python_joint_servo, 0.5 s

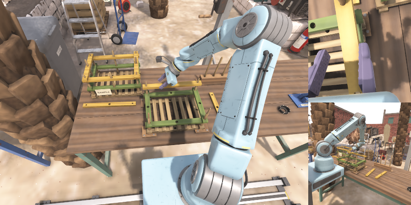R joints 27 45 32 106 -136 -47 -105, 562 88 184, 0 67 -74, 100 0 0, 44. Torso joints 579. Base. Head -6 54. Camera 13 177 756, 58 -6 -81, -10 -100 0
arm.servo_j([0.471, 0.781, 0.562, 1.849, -2.378, -0.827, -1.836])
arm.gripper.move(0.044)
torso.move(0.579)
base.move(0.000, 0.000, 0.000)
head.move(-0.100, 0.950)

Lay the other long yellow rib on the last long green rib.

arm.servo_j([0.327, 0.702, 0.613, 1.831, -2.355, -0.757, -1.665])
